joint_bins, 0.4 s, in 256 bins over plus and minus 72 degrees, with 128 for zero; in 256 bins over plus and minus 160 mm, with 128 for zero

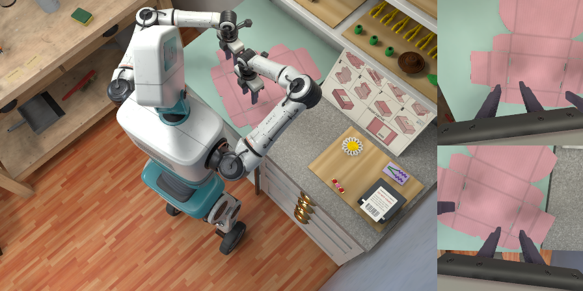R joints 117 16 -121 106 -68 64 -85, 401 -52 97, 0 0 -100, -31 -95 0, 50. L joints 93 26 -94 86 -87 88 -139, 505 108 97, 0 0 -100, -32 -95 0, 50. Torso joints 399. Base. Camera -258 -545 1530, 26 30 -92, 58 -81 -10

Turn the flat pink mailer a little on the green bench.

124 127 126 128 124 125 129 100 125 128 127 127 126 125 128 100 128 128 128 128
